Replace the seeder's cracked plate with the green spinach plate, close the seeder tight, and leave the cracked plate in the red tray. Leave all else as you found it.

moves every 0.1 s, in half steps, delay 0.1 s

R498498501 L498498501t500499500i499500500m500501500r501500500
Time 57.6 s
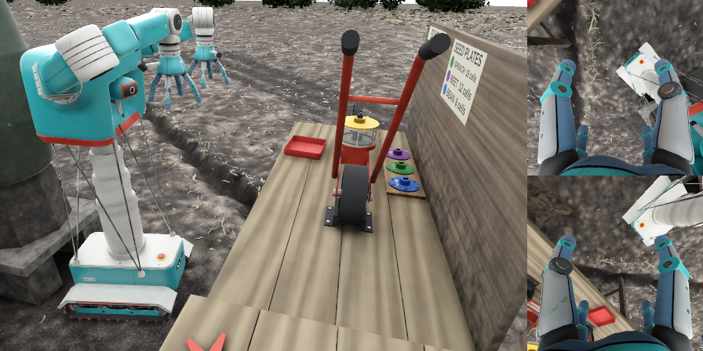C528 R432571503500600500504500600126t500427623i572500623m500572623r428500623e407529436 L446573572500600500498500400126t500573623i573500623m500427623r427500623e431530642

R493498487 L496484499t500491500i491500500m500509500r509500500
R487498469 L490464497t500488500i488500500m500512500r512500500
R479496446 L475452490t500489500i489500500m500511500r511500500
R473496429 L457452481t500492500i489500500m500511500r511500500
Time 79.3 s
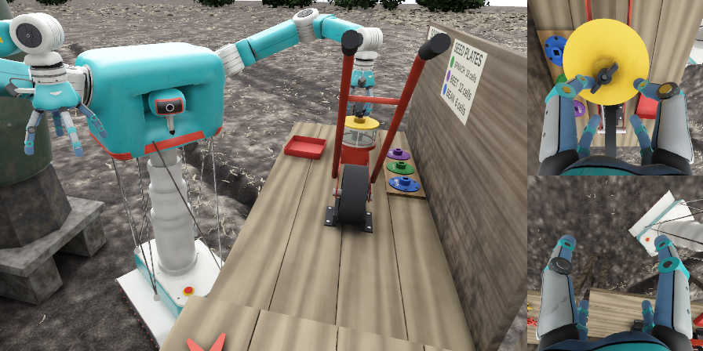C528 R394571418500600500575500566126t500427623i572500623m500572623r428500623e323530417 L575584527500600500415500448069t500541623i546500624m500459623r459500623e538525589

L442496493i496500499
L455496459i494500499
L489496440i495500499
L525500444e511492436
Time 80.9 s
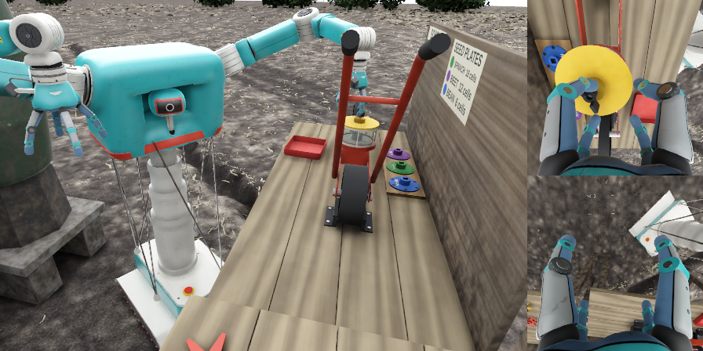C528 R395571418500600500575500566126t500427623i572500623m500572623r428500623e323530417 L572584519500600500415500448069t500541623i540500623m500459623r459500623e539524583

L521496505i502500500
L513496508
L508498506
hold
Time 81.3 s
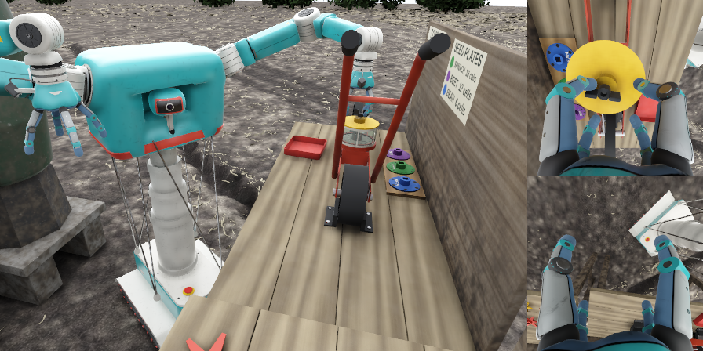C528 R394571418500600500575500566126t500427623i572500623m500572623r428500623e323530417 L575583520500600500415500448069t500541623i541500623m500459623r459500623e539524582

L498496501
hold
hold
hold
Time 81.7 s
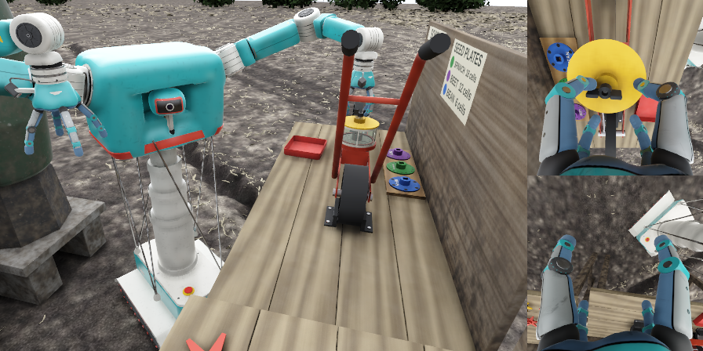C528 R394571418500600500575500566126t500427623i572500623m500572623r428500623e323530417 L575583520500600500415500448069t500541623i542500623m500459623r459500623e539524582

hold
L503500490500506500500t500495500i495500500m500505500r505500500
L508502480500510500500
L509502478500512500500t500495500m500505500r505500500
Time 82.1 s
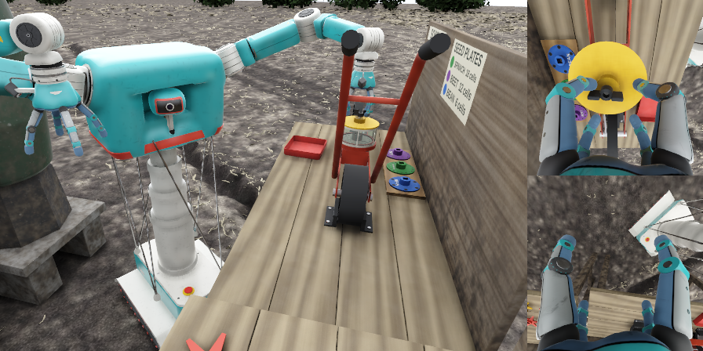C528 R394571418500600500575500566126t500427623i572500623m500572623r428500623e323530417 L576584517500600500413500451063t500538623i539500623m500462623r462500623e539524580

L506500481500510500500t500495500i495500500m500505500r505500500
L503498490500506500500t500495500i495500500m500506500r506500500
Lt500495500i495500500m500506500r506500500
Lt500495500i495500500m500506500r506500500
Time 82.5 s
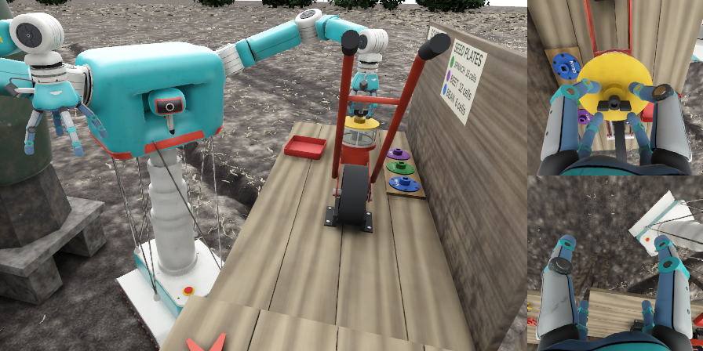C528 R394571418500600500575500566126t500427623i572500623m500572623r428500623e323530417 L577584515500600500410500456051t500532623i534500623m500468623r468500623e540525576

Lt500495500i496500500m500506500r506500500
L498498501t500495500i496500500m500506500r506500500
Lt500495500i496500500m500506500r506500500
Lt500495500i496500500m500506500r506500500
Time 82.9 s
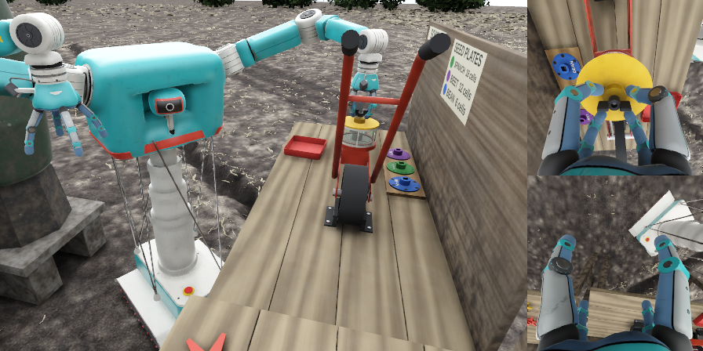C528 R394571418500600500575500566126t500427623i572500623m500572623r428500623e323530417 L577584515500600500411500455039t500526623i529500623m500474624r474500624e540525577

Lt500495500i496500500m500506500r506500500
Lt500495500i496500500m500506499r506500499
Lt500495500i496500500m500506499r506500499
Lt500495500i496500500m500506500r506500500
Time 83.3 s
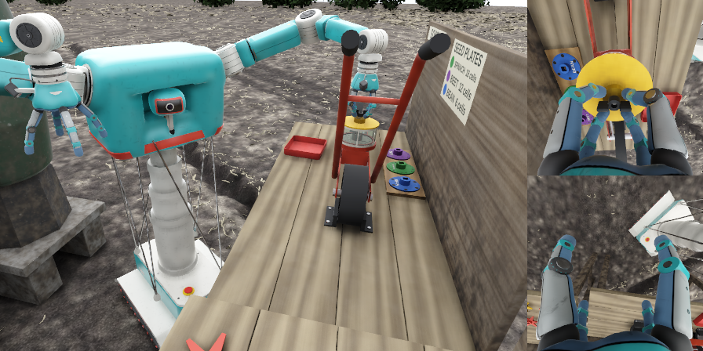C528 R394571418500600500575500566126t500427623i572500623m500572623r428500623e323530417 L577584515500600500410500455026t500520623i525500623m500481623r481500623e540525576

Lt500495500i496500500
Lt500495500i496500500m500505500r505500500
Lt500495500i496500500m500506500r506500500
Lt500495500i495500500m500506500r506500500
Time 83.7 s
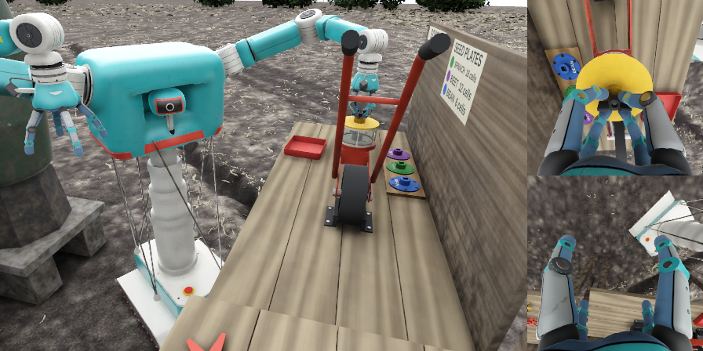C528 R394571418500600500575500566126t500427623i572500623m500572623r428500623e323530417 L577584515500600500410500455016t500515623i520500623m500486624r486500623e540525576

Lt500500499m500501500r506500500
Lt500500499i495500500m500500499r500500499
Li495500500
Li499500499m500504498r504500498
Lt500495498i495500497m500510496r511500496
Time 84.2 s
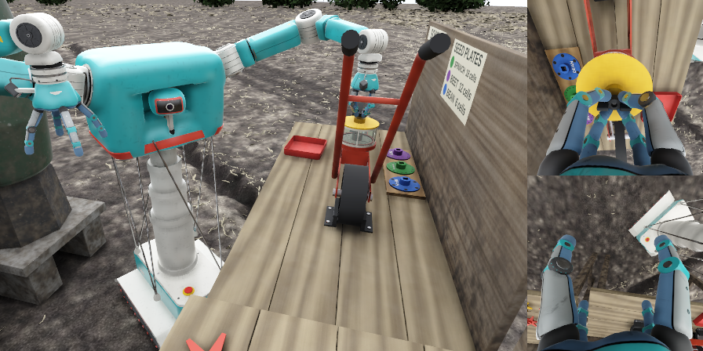C528 R394571418500600500575500566126t500427623i572500623m500572623r428500623e323530417 L577584515500600500411500455016t500515623i516500624m500485624r487500624e540525577

Lt500491496i490500494m500515493r516500493
Li489500495
L500494500i489500495
L500480500t500491496i487500494m500514493r516500492
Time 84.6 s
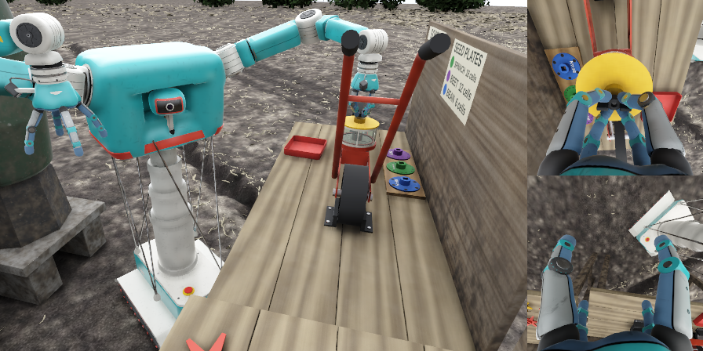C528 R394571418500600500575500566126t500427623i572500623m500572623r428500623e323530417 L577584515500600500411500455012t500514623i516500623m500488623r489500624e540525577

L497466499t500490495i486500493r516500491
L489458498m500515492r517500491
L477460495t500492496i489500495m500511494r513500493
L452476490
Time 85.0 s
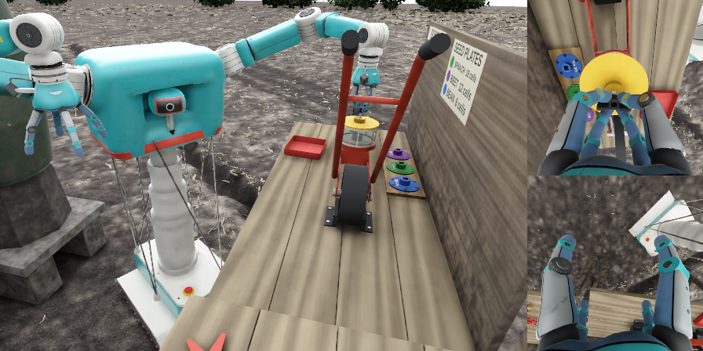C528 R394571418500600500575500566126t500427623i572500623m500572623r428500623e323530417 L576578514500600500411500455012t500513623i516500623m500488623r490500624e539522577

L427498481500498500500
L413520476500496500500e493488509
L410536473
L413550470500498500500
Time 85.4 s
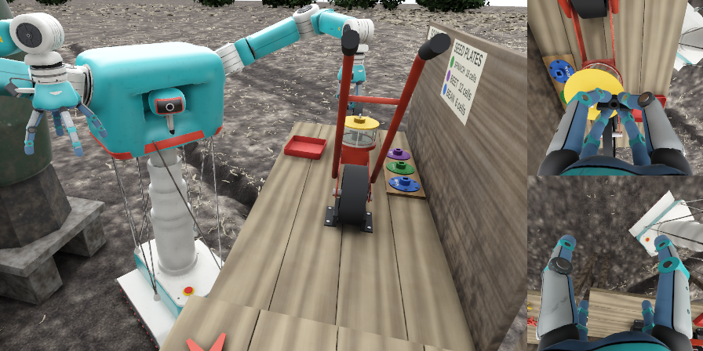C528 R394571418500600500575500566126t500427623i572500623m500572623r428500623e323530417 L560579510500600500411500454012t500514623i516500623m500488623r490500624e538520578

L419560469500496500500
L425566467
L433572467500498500500
L442580468500498500500e506512451
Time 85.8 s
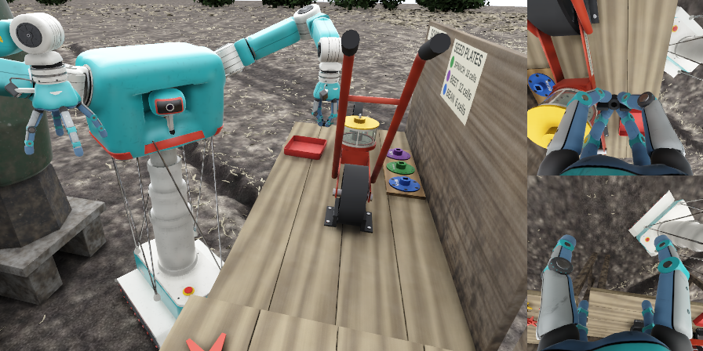C528 R394571418500600500575500566126t500427623i572500623m500572623r428500623e323530417 L543593503500600500412500452012t500514623i516500623m500488623r490500624e539522572

L451586469500496500500
L463588467
L473594467498498501500
L487596471498496501500
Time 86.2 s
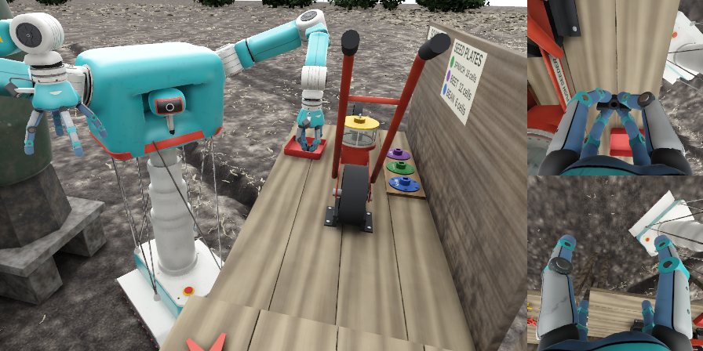C528 R394571418500600500575500566126t500427623i572500623m500572623r428500623e323530417 L534612496500600500413501451012t500514623i516500623m500488623r490500624e541529559

L499596473e503548442
L509588478500498500500t500491495i487501493m500513494r515501492
L515576482i488501494m500512495r514501493
L514558491499498498500t500492496i488501494m500511495r513501493
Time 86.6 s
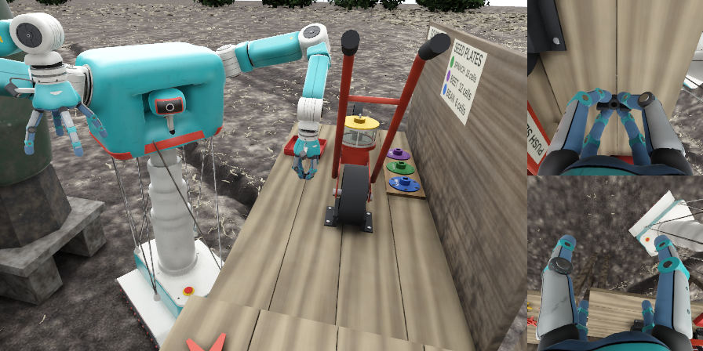C528 R394571418500600500575500566126t500427623i572500623m500572623r428500623e323530417 L534633490500600501414500449012t500513623i516500622m500488623r490500624e541539549

L507540495i489501495r513501493
L500528500i489501495m500512494r513501493
L500522500i489501495r513501493
L501512502i488501494r513501493
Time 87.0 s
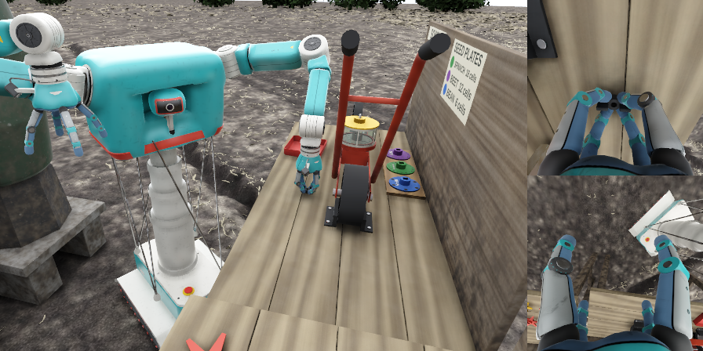C528 R394571418500600500575500566126t500427623i572500623m500572623r428500623e323530417 L535642489500600500415500448012t500513623i516500623m500488624r489500624e541545546

Li488501494r513501493
Lt500491495i487501493m500513493r514501492
Lt500490495i485501493m500515492r516501491
Lt500492496i488501494m500512494r513501493
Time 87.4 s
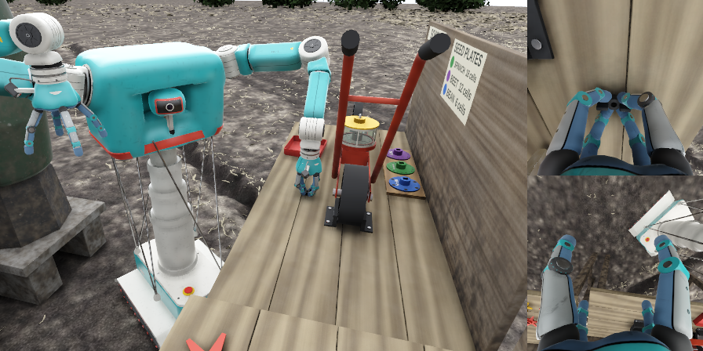C528 R394571418500600500575500566126t500427623i572500623m500572623r428500623e323530417 L535643489500600500415500448012t500513623i516500622m500488624r490500624e541545546

L498498501t500497499i496500498m500504498r504500498
L498496501t500501500i501500500m500499500r499500500
Lt500502500i502500500m500498500r498500500
L499496503t500503500i503500500m500497500r497500500
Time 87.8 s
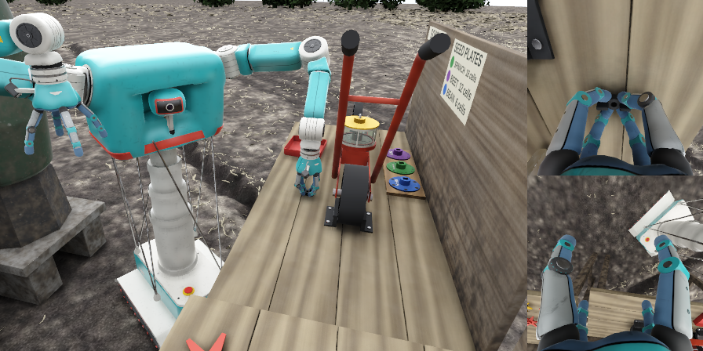C528 R394571418500600500575500566126t500427623i572500623m500572623r428500623e323530417 L535642489500600500415500448014t500515623i517500623m500487624r488500624e541545546

Lt500504500i504500500m500496500r496500500
Lt500512500i512500500m500486499r485500499
Lt500519500i519500500m500479499r478500499
L500492500t500525500i525500501m500474500r472500500
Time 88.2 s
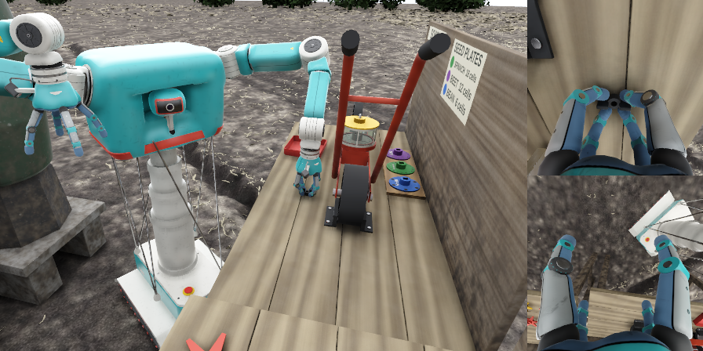C528 R394571418500600500575500566126t500427623i572500623m500572623r428500623e323530417 L535642489500600500415500448030t500523623i524500623m500479623r481500623e541544546

L500476500t500527500i528500500m500472500r471500500
L498456501t500527500i529500500m500472500r471500500
L494442502t500527499i529500499m500471499r471500499
L491434505t500519500i521500499m500476499r476500499
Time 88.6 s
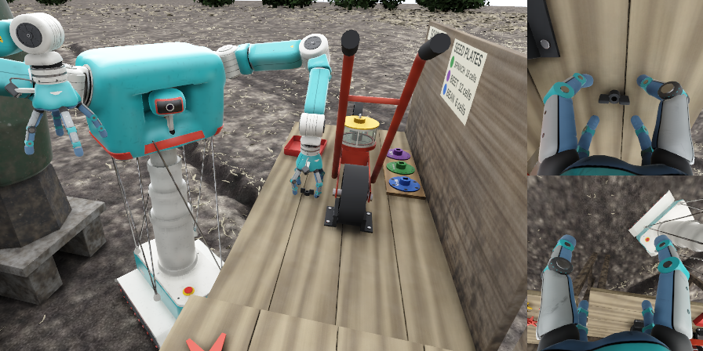C528 R394571418500600500575500566126t500427623i572500623m500572623r428500623e323530417 L535636489500600500415500448095t500556624i556500624m500447624r447500624e541540549

L482420509
L477404513t500506499e492442532
L481398519e491442539
L492396524501500502500e491448546
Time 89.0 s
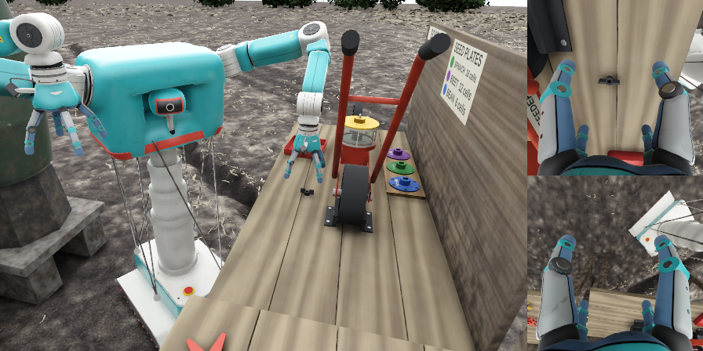C528 R394571418500600500575500566126t500427623i572500623m500572623r428500623e323530417 L531618491501600500415501448126t500572623i573500623m500427623r427500623e540529556

L505398526t500501500e492454554
L516400528
L531406533
L547414536
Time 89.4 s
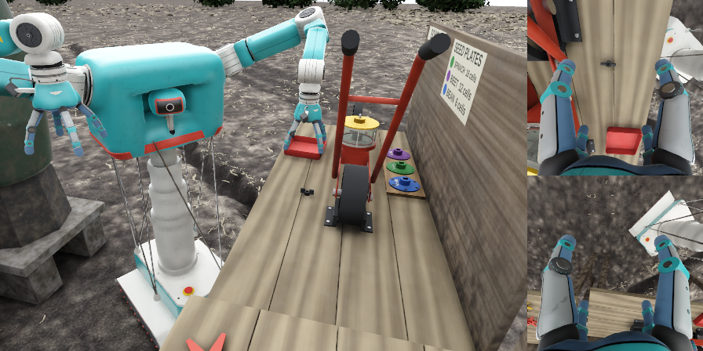C528 R394571418500600500575500566126t500427623i572500623m500572623r428500623e323530417 L534597496500600500415500448126t500573623i573500623m500427623r427500623e538521567

L562424537
L571436538500500500500
L582448539e497496533
L588462539500500500500e498500524
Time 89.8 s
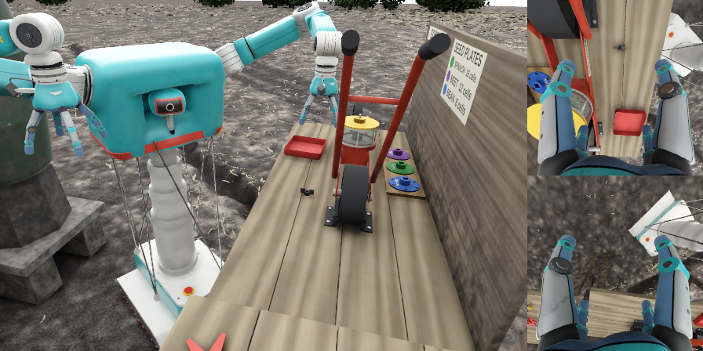C528 R394571418500600500575500566126t500427623i572500623m500572623r428500623e323530417 L548582504500600500415500448126t500573623i573500623m500427623r427500623e537519577

L594476537e502508512
L595490534e505514502
L589506530e509518495
L575522524e510520492
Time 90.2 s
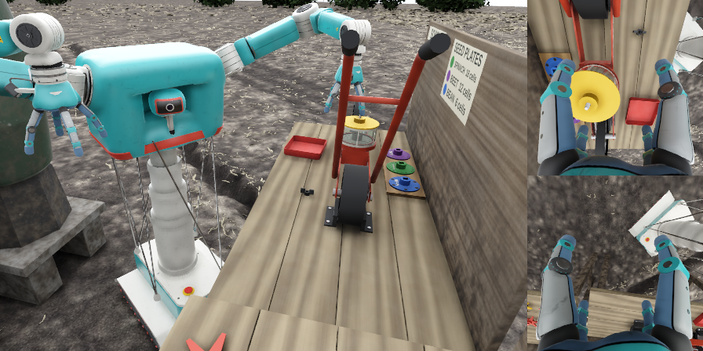C528 R394571418500600500575500566126t500427623i572500623m500572623r428500623e323530417 L568578512500600500415500448126t500573623i573500623m500427623r427500623e538522578

L548538515e509518490
L524548508
L508550504
L501550502
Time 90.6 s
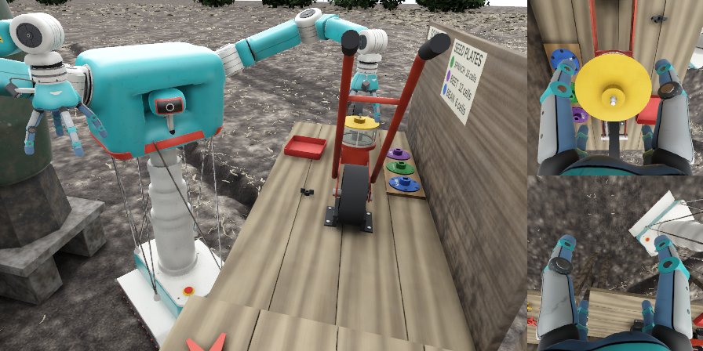C528 R394571418500600500575500566126t500427623i572500623m500572623r428500623e323530417 L577587515500600500415500448126t500573623i573500623m500427623r427500623e540526577

L498542501
L497532499
L498516501
hold
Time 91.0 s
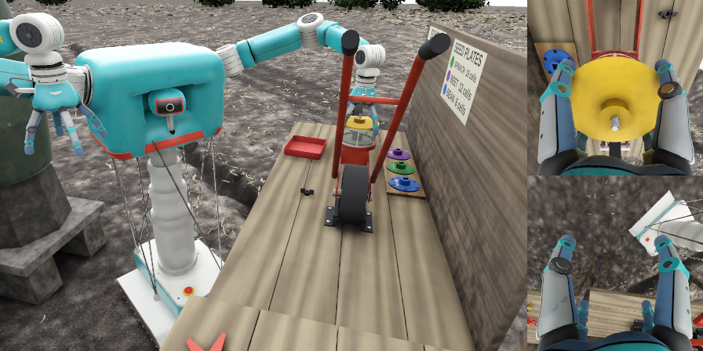C528 R394571418500600500575500566126t500427623i572500623m500572623r428500623e323530417 L577596515500600500415500448126t500573623i573500623m500427623r427500623e541528576

hold
hold
hold
Lt500495500i495500500m500505500r505500500
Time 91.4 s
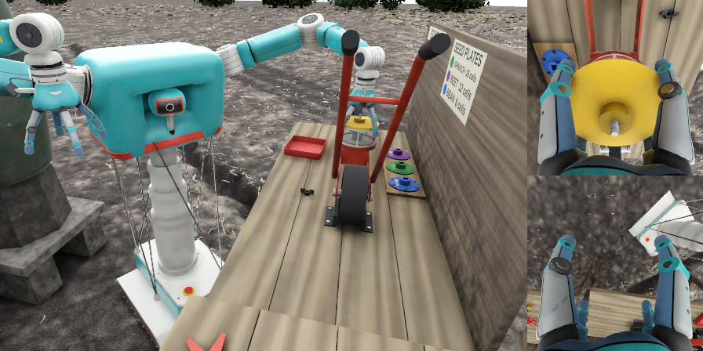C528 R394571418500600500575500566126t500427623i572500623m500572623r428500623e323530417 L577596515500600500415500448126t500573623i573500623m500427623r427500623e541528576

Lr506500500
Lt500495500i497500500m500505500
Lt500496500i502500500m500505500r505500500
Lt500498500m500505500r505500500
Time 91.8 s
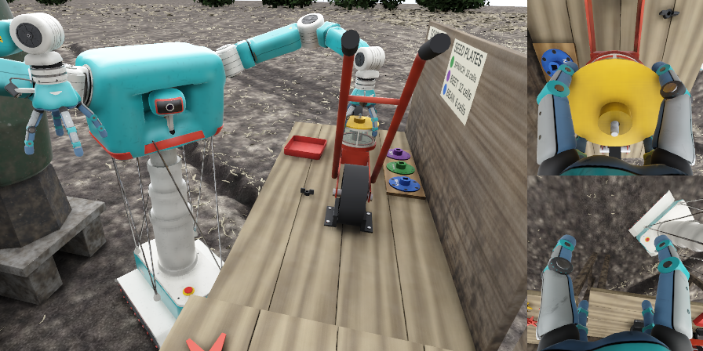C528 R394571418500600500575500566126t500427623i572500623m500572623r428500623e323530417 L577596515500600500415500448122t500568623i569500623m500433623r433500623e541528576

Lt500502500m500501500r505500500
Lt500498501i493500502m500505501r504500501
Lt500490503i483500504m500513503r512500503
Lt500483503i475500504m500522503r520500503
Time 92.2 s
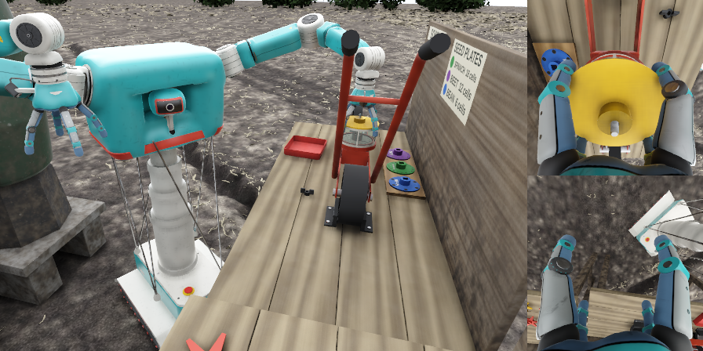C528 R394571418500600500575500566126t500427623i572500623m500572623r428500623e323530417 L577596515500600500415500448119t500568623i570500623m500436623r437500623e541528576

Lt500483503m500524503r523500503
L498496501m500523502r522500502
L498476501t500486502
L498452501r522501502
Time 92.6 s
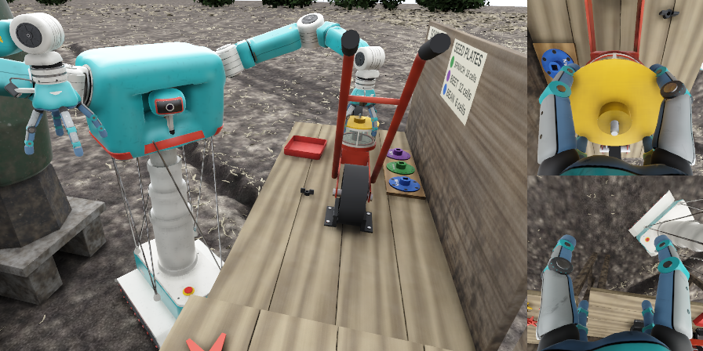C528 R395571418500600500575500566126t500427623i572500623m500572623r428500623e323530417 L577596515500600500415500448114t500565624i566500624m500437624r438500624e541528576

L498426501i481501503r522501502
L498410501
L499404503
L496408499e487468492
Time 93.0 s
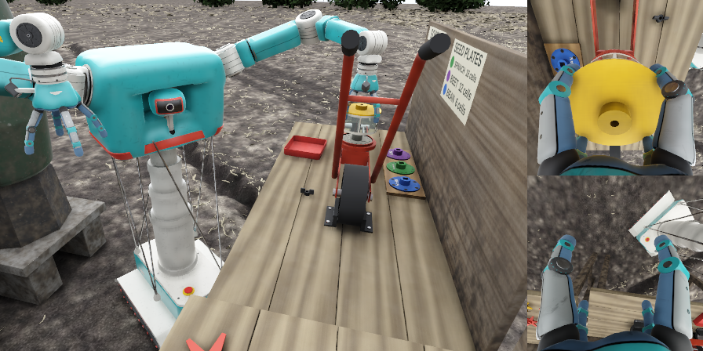C528 R394571418500600500575500566126t500427623i572500623m500572623r428500623e323530417 L577580515500600500415500448114t500565623i566500624m500438624r438500624e539523577

L483426493i481501504m499522502r521501502
L464448483i481501504m499522502r521501502
L439476467i481501504m499522502r521501502
L419498450i481502503m498522502r521502502
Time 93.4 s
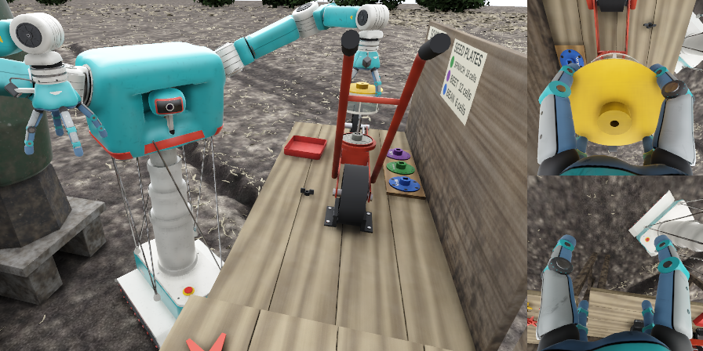C528 R394571418500600500575500566126t500427623i572500623m500572623r428500623e323530417 L572567512500600500415500448114t500565623i566500624m500438624r438500624e537518575

L411516441i481502503m498522502r521502502
L413530440i481502503m498522502r521502502e496490470
L417544440i481502503m498522502r521502502e497494461
L421550439i481502503m498522502r521502502e498500452
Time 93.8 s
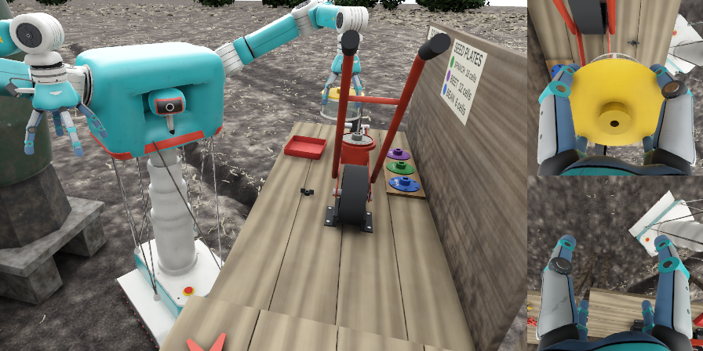C528 R395571418500600500575500566126t500427623i572500623m500572623r428500623e323530417 L554572499500600500415500448114t500565623i566500624m500438624r438500624e536516569

L427554439i481502503m498522502r521502502e498506446
L430558440i481502503m498522502r521502502e497510439
L432562441i481502504m497522502r521502502e496514436
L434564441t499485503i481502504m497522502r521502502e492516431
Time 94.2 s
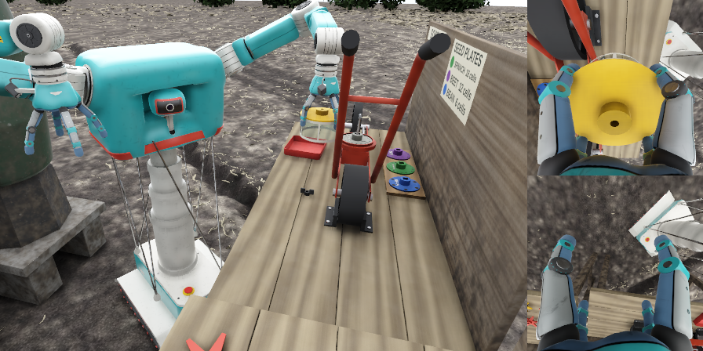C528 R395571418500600500575500566126t500427623i572500623m500572623r428500623e323530417 L538585486500600500415500448114t500565623i566500624m500438624r438500624e536518556

L437570442t499485503i481503503m497522502r521503502
L439572441t499485503i481503503m497522502r521503502
L441574442t499485503i481503503m497522502r521503502
L444574446i482503503m497522502r521503501
